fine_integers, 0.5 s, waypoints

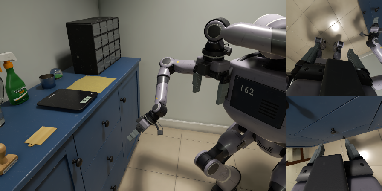R 523 -383 555, 66 -26 -71, -66 -65 -38, 70. L 402 -32 919, 0 0 -100, 0 -100 0, 94. Camera 885 365 1210, -45 -77 -45, -86 51 -2
52329,-38262,55505,-25291,12844,-11650,7000,40223,-3223,91867,31410,10,3,9400

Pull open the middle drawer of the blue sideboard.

64358,-41745,41874,-25266,12808,-11662,7000,40208,-3235,91874,31407,4,-4,9400
